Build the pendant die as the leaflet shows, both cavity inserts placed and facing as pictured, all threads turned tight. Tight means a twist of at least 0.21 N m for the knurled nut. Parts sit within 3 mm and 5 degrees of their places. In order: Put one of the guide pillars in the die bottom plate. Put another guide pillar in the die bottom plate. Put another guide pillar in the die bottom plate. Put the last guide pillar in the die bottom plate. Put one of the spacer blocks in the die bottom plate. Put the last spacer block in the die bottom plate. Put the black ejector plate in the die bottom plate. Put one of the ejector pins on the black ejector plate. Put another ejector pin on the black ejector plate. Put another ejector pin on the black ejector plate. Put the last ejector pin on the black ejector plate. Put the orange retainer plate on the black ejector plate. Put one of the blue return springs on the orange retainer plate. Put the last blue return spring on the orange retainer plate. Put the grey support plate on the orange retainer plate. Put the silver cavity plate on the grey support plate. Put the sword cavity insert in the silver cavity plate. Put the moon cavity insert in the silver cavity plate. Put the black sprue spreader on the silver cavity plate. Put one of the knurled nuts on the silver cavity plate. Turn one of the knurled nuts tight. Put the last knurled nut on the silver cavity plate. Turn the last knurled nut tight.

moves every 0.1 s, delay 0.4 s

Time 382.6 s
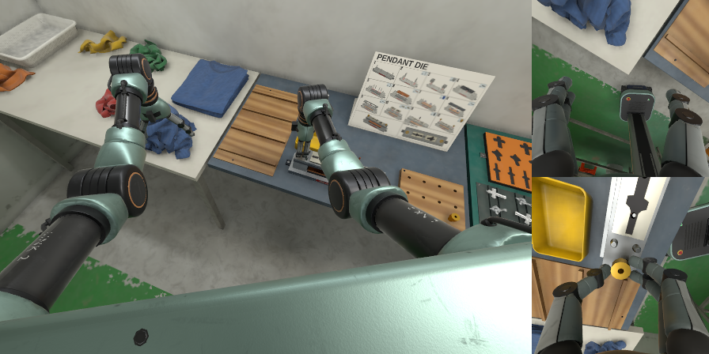C560 R534671379500600500493500400023t500479646i512519647m488520646e548604300 L422646374500600500599500514126t500575645i512426647m488426647e433592294

R500499498500548500500t500511496i500493497
R500498498500552500500t500511496i500493498m500491497
R500498498500554500500i500493498
R500498498500552500500t500512495i500492497m500491497
R500498498500553500500
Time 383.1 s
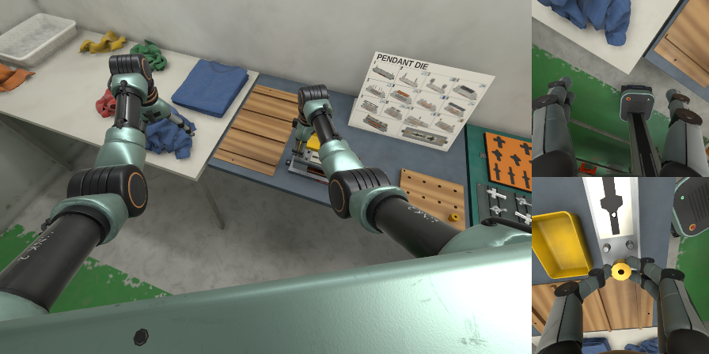C560 R534671379500600500449500414018t500481645i512516646m488518646e548604300 L422646374500600500599500514126t500575645i512426647m488426647e433592294

R500498498500554500500
R500498498500553500500t500512496
R500498498501554500500
R500498498501553500500
R500498498500554500500
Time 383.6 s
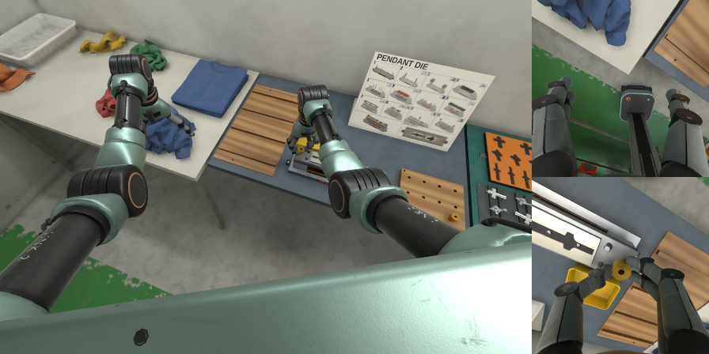C560 R534671379500600500400500495018t500482645i512516646m488518646e548604300 L422646374500600500599500514126t500575645i512426647m488426647e433592294

R500498498500554500500
R500498498500553500500
R500498498500553500500
R500498498500553500500
R500498498500552500500
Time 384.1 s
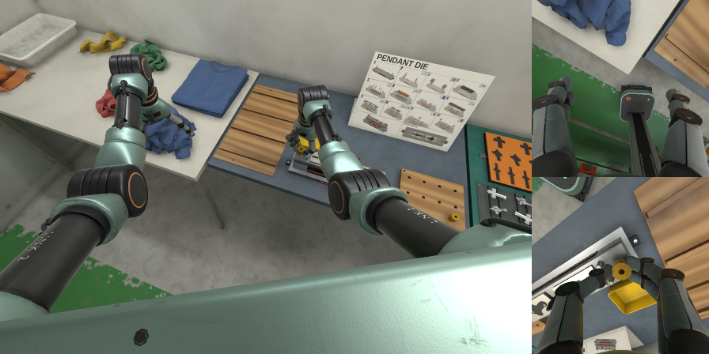C560 R534671379500600500442500581018t500482645i512516646m488518646e548604300 L422646374500600500599500514126t500575645i512426647m488426647e433592294

R500498498501553500500
R500498498501553500500
R500498498500554500500
R500498499500554500500
R501498499500553500500
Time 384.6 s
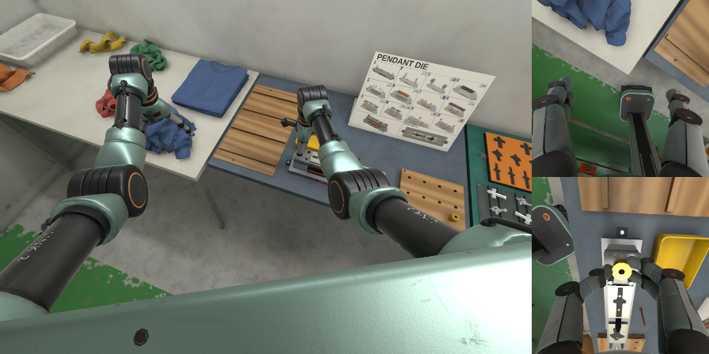C560 R534671378500600500536500593018t500482645i512516646m488518646e548604300 L422646373500600500599500514126t500575645i512426647m488426647e433592294

R501498498500553500500
R501498498500554500500
R501498498500554500500
R501498498500554500500
R501498498500553500500
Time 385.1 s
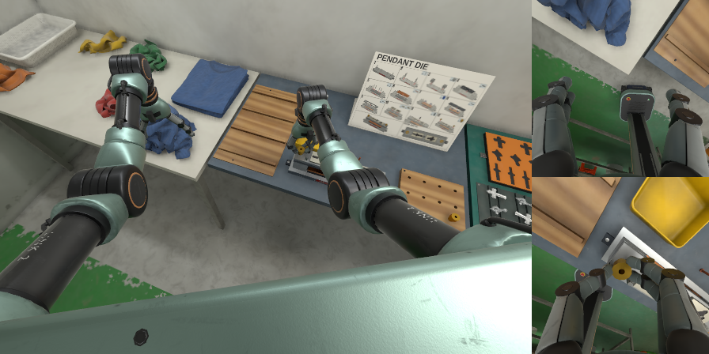C560 R534671379500600500598500521018t500482645i512516646m488518646e548604300 L422646373500600500599500514126t500575645i512426647m488426647e433592294

R501498498500553500500
R501498498500549500500
R501498498500530500500
R500498498500511500500
hold
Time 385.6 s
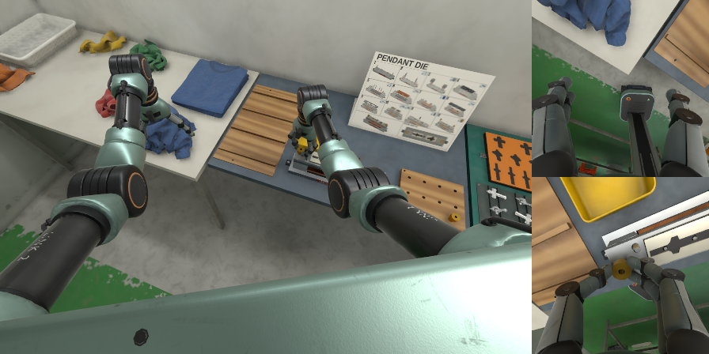C560 R534671379500600500571500429018t500482645i512516646m488518646e548604300 L422646373500600500599500514126t500575645i512426647m488426647e433592294

hold
Rt500509497i500494498m500492498
R500498498500499500500t500503499i500498499m500497499
R500498498500498500500t500499500i500501500m500501500
R500498498500495500500t500498500i500502500m500502500
R500498498500486500500t500497500i500503500m500504500
R500499498501476500500t500497500i500503500
